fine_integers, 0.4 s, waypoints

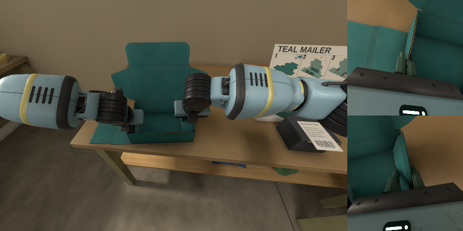R 562 -58 47, 38 1 -93, 4 -100 0, 30. L 559 161 25, 50 2 -87, 3 -100 0, 3. Base. Head 0 48. Camera 224 0 438, 67 0 -74, 0 -100 0
56225,-5768,4733,-30770,-622,-6062,3009,55923,16105,2549,-30251,-503,-8096,260,0,0,0,12,8361

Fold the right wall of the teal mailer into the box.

56940,-6102,3897,-30889,-636,-5443,2028,55984,16098,1944,-30279,-460,-8002,313,1,-6,-1,6,8360
